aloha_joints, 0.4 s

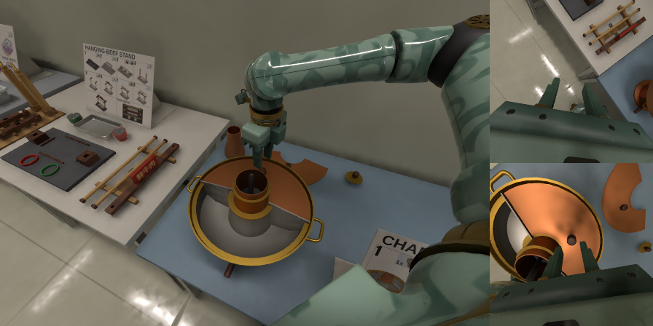R joints 112 53 -111 113 124 -95 63, 444 -251 248, -2 -1 -100, 39 -92 0, 33. L joints 55 78 -36 130 105 -99 67, 447 338 323, 46 -9 -88, -18 -98 0, 44. Torso joints 330. Base. Head -28 47. Camera 139 -37 626, 60 -32 -73, -47 -88 0
[0.963, 1.354, -0.623, 2.262, 1.841, -1.736, 1.176, 0.40, 1.953, 0.920, -1.937, 1.965, 2.162, -1.651, 1.099, 0.30, 0.330, 0.000, 0.000, 0.000, -0.489, 0.820]

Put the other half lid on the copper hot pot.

[0.964, 1.354, -0.623, 2.262, 1.842, -1.736, 1.176, 0.40, 1.999, 0.920, -1.930, 1.961, 2.226, -1.697, 1.108, 0.30, 0.330, 0.000, 0.000, 0.000, -0.488, 0.819]
